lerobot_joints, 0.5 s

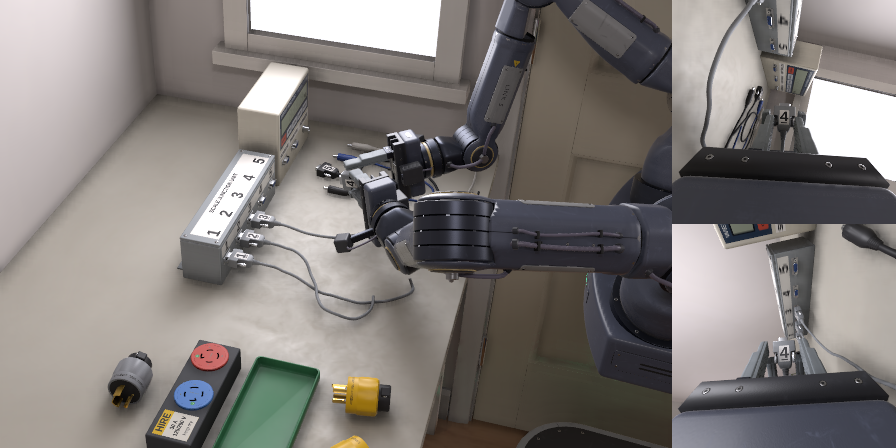R joints -5 63 -7 107 148 66 91, 598 -26 108, 81 56 -14, -19 3 -98, 44. L joints 27 69 32 103 122 37 75, 583 -5 111, 65 -75 -14, 18 -3 98, 28. Torso joints 535. Camera 185 1308 1058, 25 -76 -60, -94 -33 3
{"right_j1.pos": -5.4, "right_j2.pos": 63.2, "right_j3.pos": -7.0, "right_j4.pos": 107.2, "right_j5.pos": 148.0, "right_j6.pos": 65.5, "right_j7.pos": 91.3, "right_grip.pos": 40, "left_j1.pos": 26.8, "left_j2.pos": 69.3, "left_j3.pos": 31.5, "left_j4.pos": 103.1, "left_j5.pos": 121.7, "left_j6.pos": 36.8, "left_j7.pos": 75.4, "left_grip.pos": 26, "t1.pos": 535.1}

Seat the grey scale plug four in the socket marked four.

{"right_j1.pos": -5.0, "right_j2.pos": 54.9, "right_j3.pos": -12.6, "right_j4.pos": 112.1, "right_j5.pos": 139.8, "right_j6.pos": 57.9, "right_j7.pos": 94.5, "right_grip.pos": 40, "left_j1.pos": 25.5, "left_j2.pos": 64.8, "left_j3.pos": 31.3, "left_j4.pos": 99.4, "left_j5.pos": 107.1, "left_j6.pos": 24.1, "left_j7.pos": 85.4, "left_grip.pos": 15, "t1.pos": 534.6}
